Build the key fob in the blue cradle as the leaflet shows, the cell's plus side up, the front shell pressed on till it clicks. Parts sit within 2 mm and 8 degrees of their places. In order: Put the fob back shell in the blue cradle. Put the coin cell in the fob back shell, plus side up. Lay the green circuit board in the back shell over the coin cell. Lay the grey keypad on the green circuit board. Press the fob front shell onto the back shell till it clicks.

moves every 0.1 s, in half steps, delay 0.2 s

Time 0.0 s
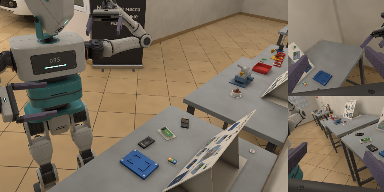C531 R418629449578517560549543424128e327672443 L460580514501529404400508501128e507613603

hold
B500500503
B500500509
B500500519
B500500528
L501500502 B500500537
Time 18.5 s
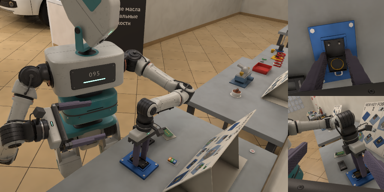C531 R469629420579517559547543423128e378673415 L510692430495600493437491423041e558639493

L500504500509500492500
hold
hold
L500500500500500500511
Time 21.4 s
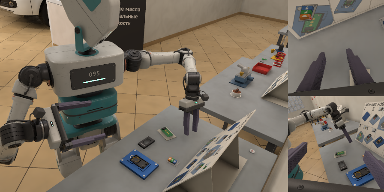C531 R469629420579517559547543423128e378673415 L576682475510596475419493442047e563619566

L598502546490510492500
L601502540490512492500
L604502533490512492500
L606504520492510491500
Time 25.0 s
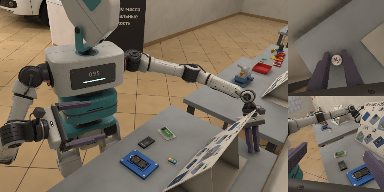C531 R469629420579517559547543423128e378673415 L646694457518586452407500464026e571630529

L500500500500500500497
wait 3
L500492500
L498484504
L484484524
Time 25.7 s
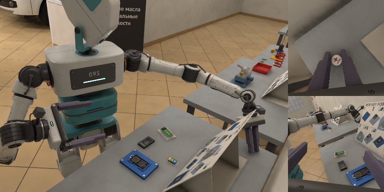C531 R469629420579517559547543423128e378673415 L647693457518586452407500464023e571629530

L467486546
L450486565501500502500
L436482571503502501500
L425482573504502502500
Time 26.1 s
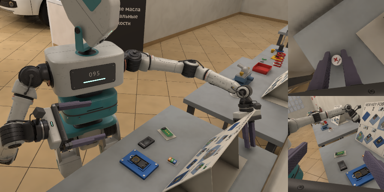C531 R469629420579517559547543423128e378673415 L640690466519586453407500464023e570627546

L417482568504502502500
L408482553504504502500
L402484535505504504500
L397486515
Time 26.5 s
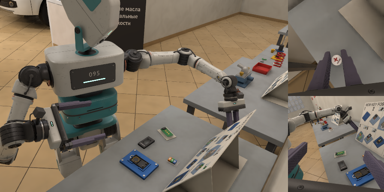C531 R469629420579517559547543423128e378673415 L623686481518587455406502465023e562618569

L395488496505502504500
L394492480505502504500
L396494471505502504500
L398494463505502504500
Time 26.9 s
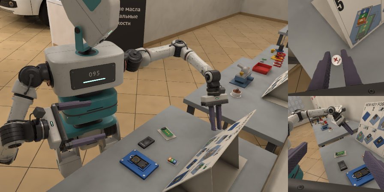C531 R469629420579517559547543423128e378673415 L600683482516589458406501466023e557613577

L402494457505504504500
L402498454507504503500
L406498452507502503500
L406498449504502502500
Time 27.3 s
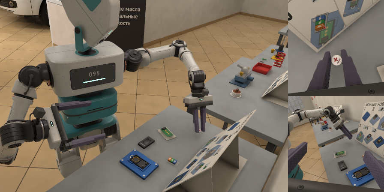C531 R469629420579517559547543423128e378673415 L577682473514591462405501468023e559615574

L407498446504502502500
L407498446505502504500e537534417
L408498444505502504500e534532405
L409498442504502502500e527530390
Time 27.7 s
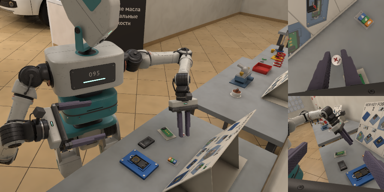C531 R469629420579517558547543423128e378672415 L557682462512593465405500469023e567622559

L409500445505502501500
L410500444504502502500
L411500441504502502500
L410500440504502502500
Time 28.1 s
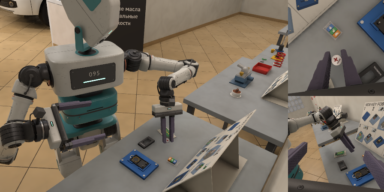C531 R469629420579517558547543423128e378672415 L536681450510594468404501471023e571629533

L410500440504502502500
L415504444504502502500
L422506449
L439512457501502502500
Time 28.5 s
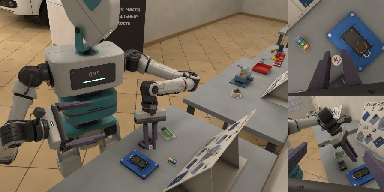C531 R469629420579517558547543423128e378672415 L517682438509595471404500472023e565634506

L456518470
L477522486
L493520497
L500512500
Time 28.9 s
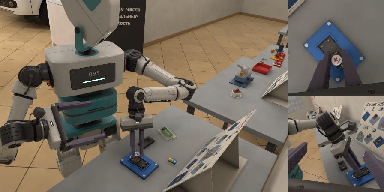C531 R469629420579517559547543423128e378672415 L507685431508596472404500472023e559637495

hold
hold
hold
L502506499
L502512499
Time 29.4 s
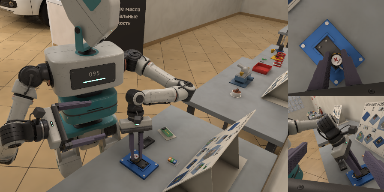C531 R469629420579517559547543423128e378672415 L507687431508596472404500472023e559637495

L502514499503500501500
L500510500
L499506498500500500500
L501504497500500500510
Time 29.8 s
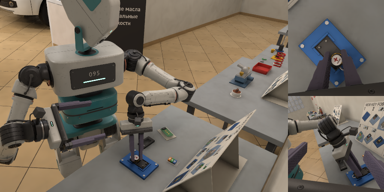C531 R469629420579517559547543423128e378672415 L507689431508596472404500472023e559638495

hold
hold
hold
hold
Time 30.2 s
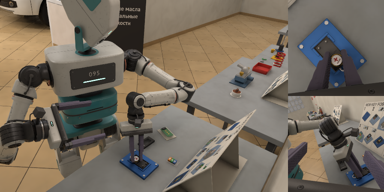C531 R469629420579517559547543423128e378672415 L507690430507596473404500473033e559639495

hold
L500490500
L501480502
L507466512500506500500
L518458529500516500500
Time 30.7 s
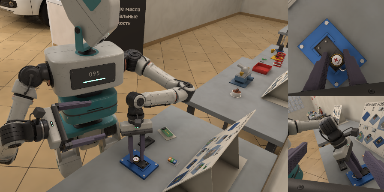C531 R469629420579517559547543423128e378672415 L507688430508596473404500472033e559638495

L531466556502530503500
L544478576503542505500
L548488583500550504500e538478633
L546492584500556504500e527474642
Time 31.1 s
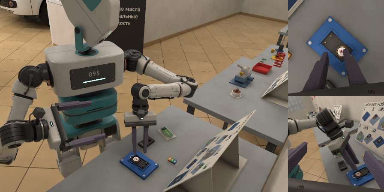C531 R469629419579517559547543423128e378672415 L512681439502596473401499489033e567633510

L542494582499558505500
L543494579496558505500
L545494578493558504500
L546496580491556505500
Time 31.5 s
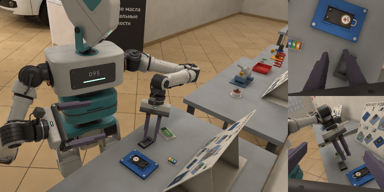C531 R469629420579517559547543423128e378672415 L521679455489596474403496525033e571629534

L547498582491556505500
L548500583489556504500
L545504583487550506500
L538510575489540504500
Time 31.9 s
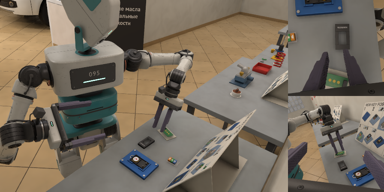C531 R469629420579517559547543423128e378672415 L532678473474593475423495563033e565620562

L524522551492528502500
L511532526496518500500
L504522511
L502508503500502500500
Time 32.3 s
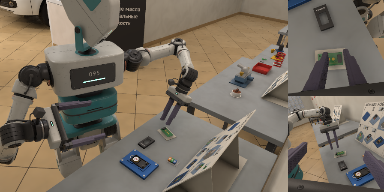C531 R469629420579517559547543423128e378672415 L540682488463590477446500584033e556611578

hold
hold
L495512499500500500495
L491522496
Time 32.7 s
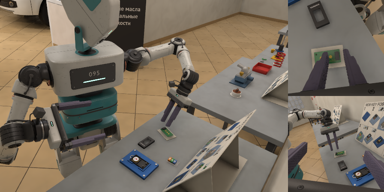C531 R469629420579517559547543423128e378672415 L540684489462590477448500585033e556611578

L491524493
L492522495
L495520496500500500495
L497514499
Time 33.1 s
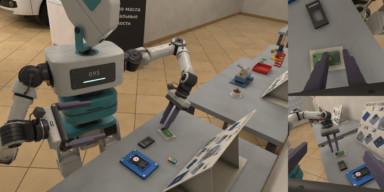C531 R469629420579517559547543423128e378672415 L539688488462590477448500586028e557612577

L500508500
hold
hold
L500500500502500499495
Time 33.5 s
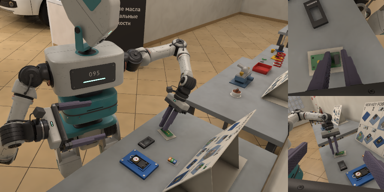C531 R469629420579517559547543423128e378672415 L538691488462590477448500586023e557612576

hold
L500498500500500500495
hold
L500500500499500498496
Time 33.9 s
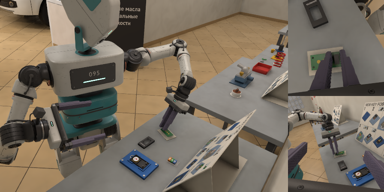C531 R469629420579517559547543423128e378672415 L538691488462590478448499586013e558613576

hold
L500500500500500500497
hold
hold
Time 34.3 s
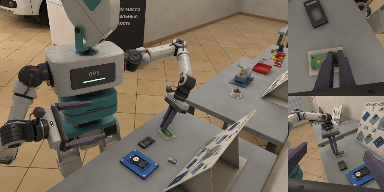C531 R469629420579517559547543423128e378672415 L538690488463590477448500586010e557612576

hold
L500492500
L499482498
L494466490500498500500
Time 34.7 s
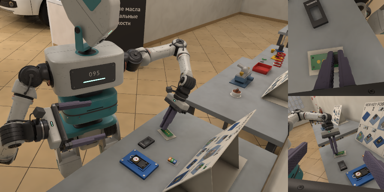C531 R469629420579517559547543423128e378672415 L538690488463590478448500586010e557612576

L485454479500496500500
L467458452500492500500
L449472428500488500500
L440484415500486500500
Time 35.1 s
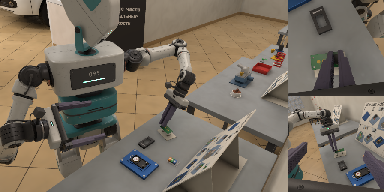C531 R469629420579517559547543423128e378672415 L534681483464590476445500584010e559614573

L439492413500482500500
L437496412500480500500e538542396
L439496411500480500500
L439498411500482500500
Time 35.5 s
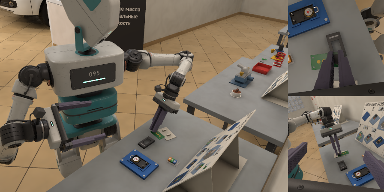C531 R469629420579517558547543423128e378672415 L522679466467590473437500577010e566623559

L437502412498482501500
L441502414498484501500
L448506422498486501500
L463514438498490501500
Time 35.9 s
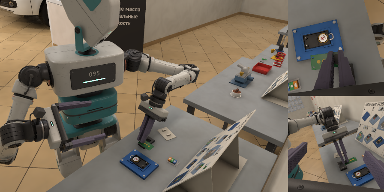C531 R469629420579517558547543423128e378672415 L508679447471590469427500568010e570631532

L476520456498494501500
L489524478498496501500
L497522495
L500512500
